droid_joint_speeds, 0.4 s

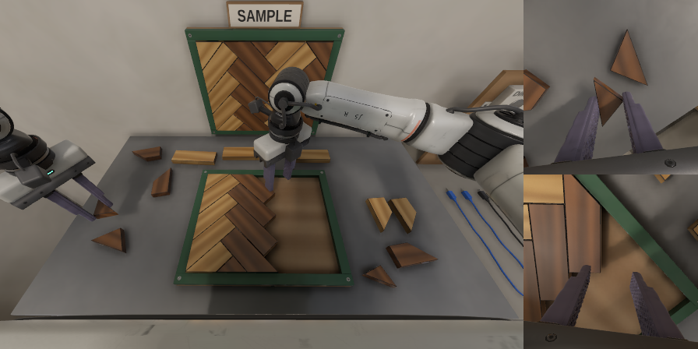R joints 80 19 -82 92 -100 95 34, 462 -46 75, 1 0 -100, 60 -80 0, 54. L joints 111 83 -116 117 90 -85 -87, 366 402 87, 0 1 -100, -86 50 1, 33. Torso joints 386. Base. Head 0 52. Camera 146 0 498, 62 0 -78, 0 -100 0

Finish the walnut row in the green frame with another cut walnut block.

[-0.09, 0.80, 0.08, 0.58, 0.04, -0.01, 0.25, 0.57, -0.07, -0.86, -0.05, -0.04, 0.16, 0.29, 1.07, 0.82, 0.002, 0.000, 0.000, 0.000, 0.00, 0.00]
